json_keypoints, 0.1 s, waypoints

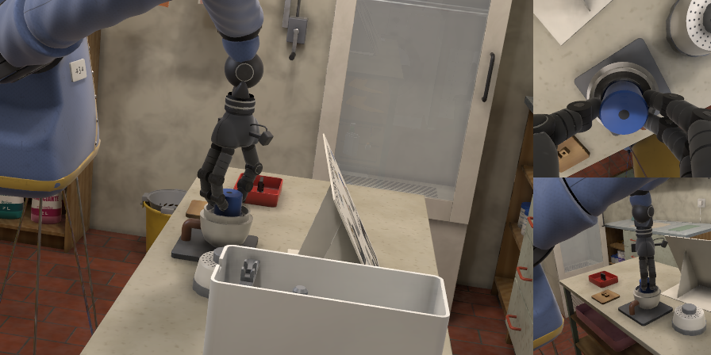R 510 -167 904, 0 0 -100, -62 -79 1, 46, tips 0 -34 176, 15 34 178, -15 34 178. Camera 623 -1886 1493, -2 95 -30, 99 6 11
{"arm": {"points": [510.6, -166.9, 1024.1, 530.6, -141.4, 903.9, 489.9, -193.5, 904.2], "thumb": [0.0, -34.5, 176.0], "index": [15.2, 33.9, 178.1], "middle": [-15.2, 34.3, 177.9]}}

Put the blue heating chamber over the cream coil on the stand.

{"arm": {"points": [510.5, -166.4, 1024.6, 526.4, -146.1, 904.5, 493.9, -187.7, 904.8], "thumb": [0.0, -35.0, 175.9], "index": [15.2, 34.6, 177.9], "middle": [-15.2, 35.1, 177.7]}}
